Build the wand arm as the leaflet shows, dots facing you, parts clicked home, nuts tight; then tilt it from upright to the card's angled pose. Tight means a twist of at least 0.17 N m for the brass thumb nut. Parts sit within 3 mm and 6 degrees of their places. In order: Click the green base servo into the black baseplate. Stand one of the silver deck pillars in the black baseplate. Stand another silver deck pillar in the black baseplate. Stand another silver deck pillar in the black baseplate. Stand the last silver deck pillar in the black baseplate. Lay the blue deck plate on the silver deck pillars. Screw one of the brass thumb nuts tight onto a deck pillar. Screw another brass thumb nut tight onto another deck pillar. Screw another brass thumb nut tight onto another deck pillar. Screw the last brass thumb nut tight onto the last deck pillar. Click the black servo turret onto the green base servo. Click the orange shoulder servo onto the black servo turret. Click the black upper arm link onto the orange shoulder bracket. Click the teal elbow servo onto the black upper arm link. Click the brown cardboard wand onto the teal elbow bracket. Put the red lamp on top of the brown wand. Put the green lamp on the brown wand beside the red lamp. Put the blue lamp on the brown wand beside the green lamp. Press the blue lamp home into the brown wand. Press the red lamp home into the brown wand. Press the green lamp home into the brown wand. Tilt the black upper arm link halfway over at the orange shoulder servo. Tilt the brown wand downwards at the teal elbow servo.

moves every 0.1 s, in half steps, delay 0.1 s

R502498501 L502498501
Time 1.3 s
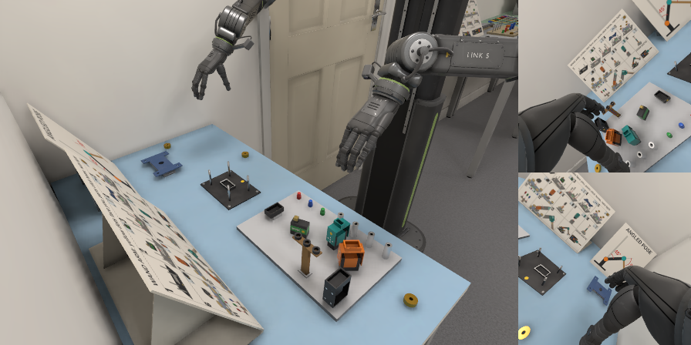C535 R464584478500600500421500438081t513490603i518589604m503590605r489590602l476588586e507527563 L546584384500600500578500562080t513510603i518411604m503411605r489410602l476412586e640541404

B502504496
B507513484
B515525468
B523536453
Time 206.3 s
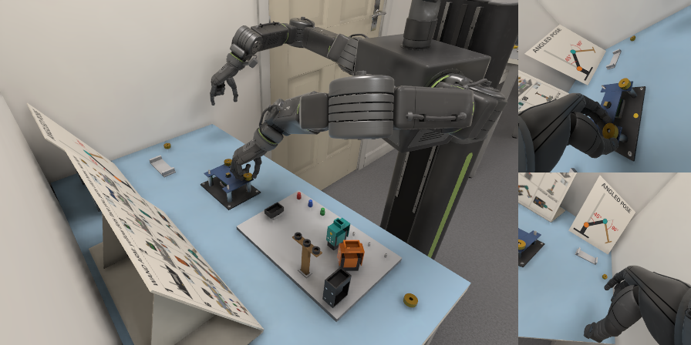C535 R467600500500600500404500471042t513502605i512576606m505537562r492534556l482533550e537564565 L487625427500600500600500497020t513478604i520444605m505446605r492466556l482467550e537550362

L507498498500536500500t506458476i497521491m499519489
L507498498500548500500m500518490r500500498l501500498
L507498498502552501500i497522491m500519490r500500498l500500498e517492476
L506498500502552501500t502461477i499524490r500500498
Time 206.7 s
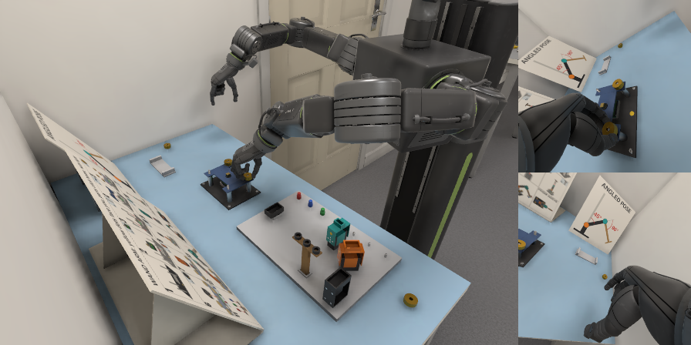C535 R467600500500600500404500471042t513502605i512576606m505537562r492534556l482533550e537564565 L488625427500600500598500478014t516473604i517445605m502448604r492466553l483467547e539550359

L504496499502552501500t501464479m502518491r500500498l500500498
L505498504500554500500t497467482i493520492m500516492r500500498
L507498504500554500500t497473487i493518494m500513494r500500498l500499498
L508498502500554500500t496478491i495515495m502509496r500500498
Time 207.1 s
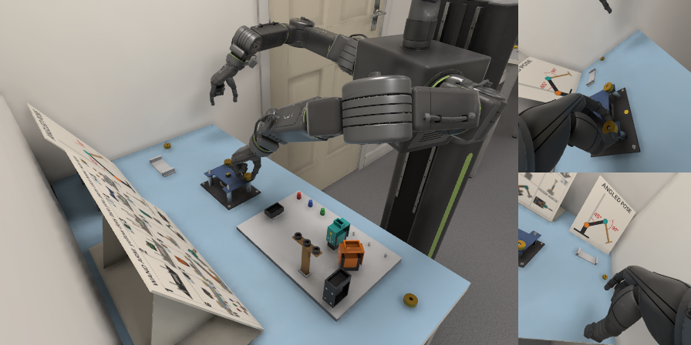C535 R467600499500600500404500471042t513502605i512576606m505537562r492534556l482533550e537564565 L488625426500600500587500451013t516472603i520444605m501450604r492466550l482467545e541548356

L504498499502554501500t495483493i499514495m504507496r500499498
L503498503502554501500l500499499
L505498505502554501500t494485494i498519494m502506497
L507496506502554501500t500483493i497522493m501507497r500499499
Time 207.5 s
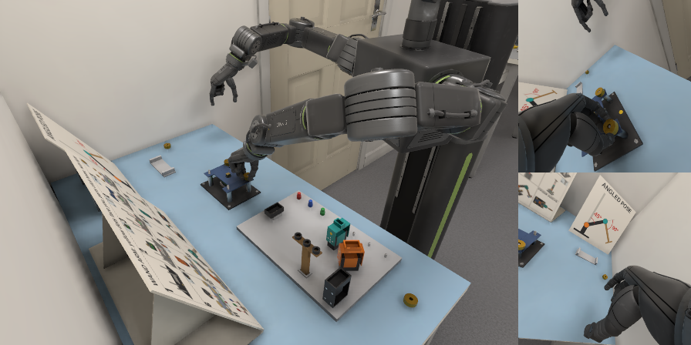C535 R467600499500600500404500471042t513502605i512576606m505537562r492534556l482533550e537564565 L487626425500600500569500428011t511470603i520442606m504451603r492465548l482466543e542546355

L509496505502554501500t504479491i497524491m501508496l500499499
L511496505502554501500t506480491m500505497
L513496504501554498500t508478490i498519494m500507496r499499499
L514496502501554498500t509485494i497516495m500504498
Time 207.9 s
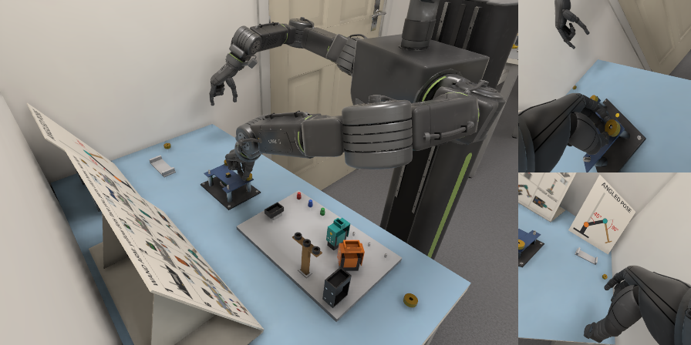C535 R467601500500600500404500471042t513502605i512576606m505537562r492534556l482533550e538564565 L486625426499600501546501411003t506465601i521444605m505455602r492464547l482465542e542555352

L514498502501550498500t508489496i497514496m500502499
Lt508494499i497513497m500499501e492532506
L516498502501520498500t507497500i498511497m500497501
Lt506499501i499510498m501495502
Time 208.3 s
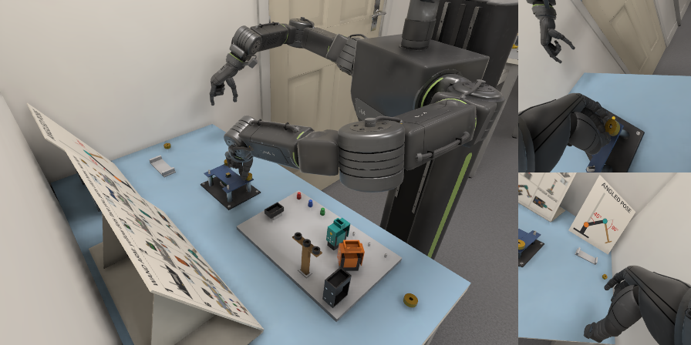C535 R467600500500600500404500471042t513502605i512576606m505537562r492534556l482533550e538564565 L486625426500600501524501403005t507467602i521442606m504456602r491464547l482465542e541563351

Lt505500501i499509498l500500501
Lt505501500m501494502r500501501l501501502
L516500502t504501500i499507498m501495502l500500501
L515500506t501500500i500503500m500498501
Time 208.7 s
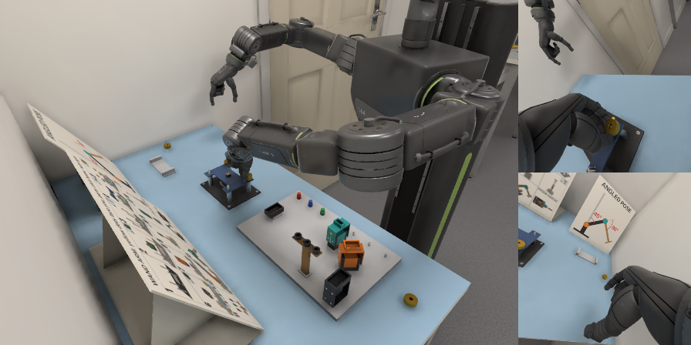C535 R467600500500600500404500471042t513502605i512576606m505537562r492534556l482533550e538564565 L486625426500600501522501403008t510470603i521441606m504456602r491464548l482465543e541564351

L514500510t498499500i501500500m500499500r500499499l500500499
Lt498499500i500499500l500500499
Lt499500500i500498500m500497501
L512494508t500501500i500497500m500495501
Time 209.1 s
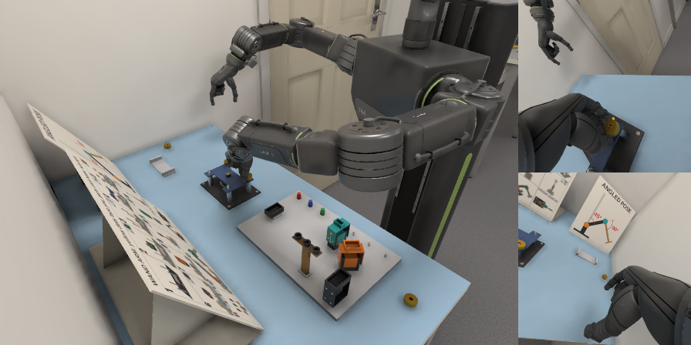C535 R467600499500600500404500471042t513502605i512576606m505537562r492534556l482533550e538564565 L486625426500600501522501402009t508471603i521440607m504457601r491464547l481465543e541564352

L512488508t501505500i500496500m500491502
L512474508t503513500i499493499m500480503r500500503l500500501
L513458506t504514501m502474503r500502505l501502504
L515446498500500500500i499498499m502476502r500503505l501501503
L514438485i500501500m502493501r500501504l501501505e514466487
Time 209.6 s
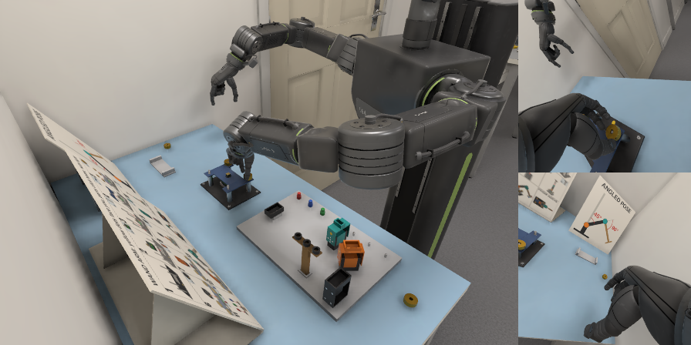C535 R468600500500600500404500471042t513502605i512576606m505537562r492534556l482533550e538564565 L488622427500600501521501402031t510481604i520434606m504440604r491464549l481466544e541562352

L532434461500496500500t501502500i500502500m500502501e535458464
L555430436500494500500r500500502l500501503e560456440
L578436414500490500500t501500500m500503500r500500502l500501502e587462418
L592448401500488500500l500500501e606474409
